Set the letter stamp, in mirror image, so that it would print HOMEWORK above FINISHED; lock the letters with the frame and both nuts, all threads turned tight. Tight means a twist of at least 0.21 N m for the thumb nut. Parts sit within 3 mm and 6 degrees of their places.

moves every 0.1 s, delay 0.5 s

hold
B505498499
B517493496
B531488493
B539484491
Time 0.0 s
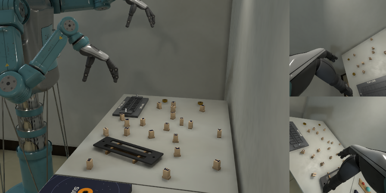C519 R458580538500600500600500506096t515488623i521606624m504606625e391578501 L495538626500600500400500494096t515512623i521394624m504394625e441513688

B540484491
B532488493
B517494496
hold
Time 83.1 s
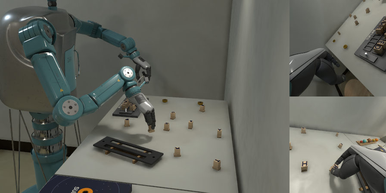C519 R507626537524596511545499411004t515532624i516558625m506544570e433601506 L498620674500600500408500540019t515477624i515429626m506457574e420555728

R494500548501463496500e503493493
R494500549502463496500
R494500549502463497500m500501498
R494501549503463497500
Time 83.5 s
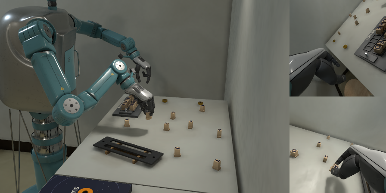C519 R504620554521596519579495439004t515532624i516558625m506544567e434599503 L498620674500600500408500540019t515477624i515429626m506457574e420555728

R495500548503463497500
R495500548504463498500
R495500549504462499500
R495500550504462499500
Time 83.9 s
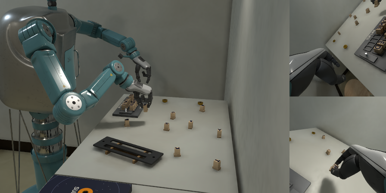C519 R501620576512595530599490489004t515532624i516557625m506544564e436596501 L498620674500600500408500540019t515477624i515429626m506457574e420555728

R496500550504463499500
R496500550505464500500
R497499549505465500500
R498499545504467500500
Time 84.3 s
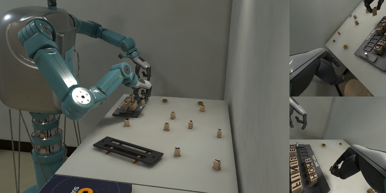C519 R498620597497593536590487542004t515532624i516557625m506545563e443593504 L498620674500600500408500540019t515477624i515429626m506457574e420555728

R497499539503472500500
R497500527502481500500
R498501514502490500500
R499502505501496500500
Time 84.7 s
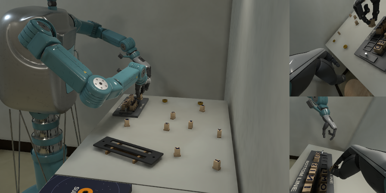C519 R495621618478592534555483582004t515532624i516557625m506545563e457585515 L498620674500600500408500540019t515477624i515429626m506457574e420555728

hold
hold
hold
R499509501499501500500
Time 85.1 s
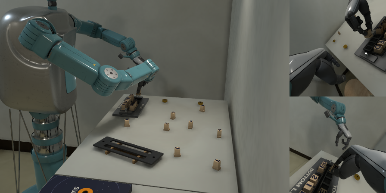C519 R493621632467590527523480595004t515532624i516557625m506545563e464581536 L498620674500600500408500540019t515477624i515429626m506457574e420555728

R499517502498502501500
R499518502499502501500
R500513500
R500509500
R500506500
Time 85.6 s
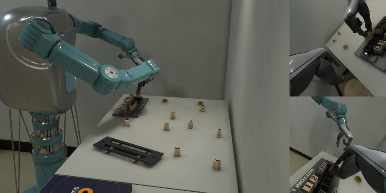C519 R493621632466590527521479595004t515532624i516557625m506545563e464581538 L498620674500600500408500540019t515477624i515429626m506457574e420555728

R501503499
R501501498
R501501497
R501501498499500499500
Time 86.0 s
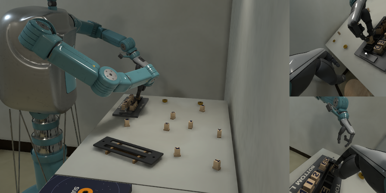C519 R492627633466590527524481595004t515532624i516557625m506545563e462584540 L498620674500600500408500540019t515477624i515429626m506457574e420555728

R500502502493500497500
R499503505487500495500
R497504507484500494500
R497504507485500494500e510483513
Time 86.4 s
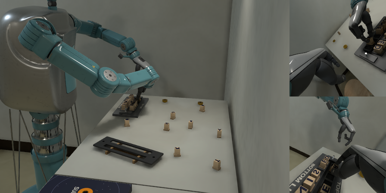C519 R492629632466590527524480595004t515532624i516557625m506545563e462584540 L498620674500600500408500540019t515477624i515429626m506457574e420555728

R498502504491500496500
R500501501
hold
hold
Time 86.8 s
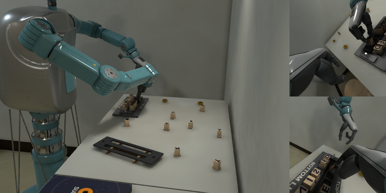C519 R492630633470593518523488597004t515532624i516558625m506545563e464582542 L498620674500600500408500540019t515477624i515429626m506457574e420555728

Rt501507498i501494498
R500500500t499500500i500500501
Rt500499500i500501500
R500499500t500498500i500501500
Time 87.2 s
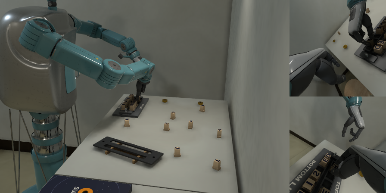C519 R492631634475597505523501597004t515532624i516557625m506545563e466577545 L498620674500600500408500540019t515477624i515429626m506457574e420555728

Rt500498500i500502499
R500498500t500498500i499503500 L500500499
R500494500t500492500i499510500m500499504 L499500492500499500500
R500489499500501500500t500493500i499510500 L497500482499497500500
R503485491500505500500t500496500i500508500m500499508 L494500467498494501500
R507485481500511500500m500500505 L492500453497492501500
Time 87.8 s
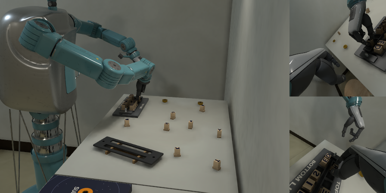C519 R492631634475597505523501597008t515529624i516559626m506545563e466577545 L498620674500600500408500540019t515477624i515429626m506457574e420555728

R513488465500520501500m500501504 L491500444497491501500
R517493450500528501500m500500502 L490500441496490501500e530527475
R519497442500533500500m500500502 L490500441496490501500e532528469
R520499440500535500500m500500502 L490500441496490501500e531530463
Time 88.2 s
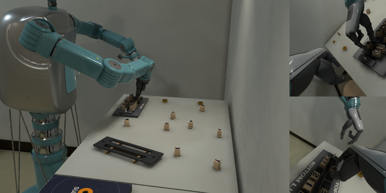C519 R492627634475597505524501597018t515523624i515568625m506544566e467576545 L497620669500600499407500537019t515477624i515429626m506457574e422557727

R520500440500536500500m500500502 L489500441496490501500e530531456
R520500440500536500500 L489500441496490501500e528529451
R521500440501535500500 L489501441496490501500e524528446
R521501440500535500500m500500501 L489501441496490500500e520525443
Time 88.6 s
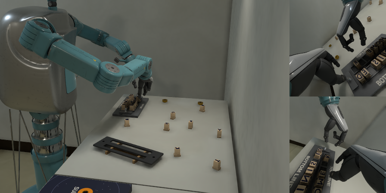C519 R498623617478597513554501584019t515523624i515571626m507544571e467576528 L493620645499600493403500524019t515477624i515429626m506457574e432567720

R520501440500536501500 L489500441496490500500m500500501e516522440
R520501441500536500500 L489500441496490500500e511518438
R519502443500534500500 L489500441496490499500e506515437
R518503448500531500500 L489501441495490499500e502511438
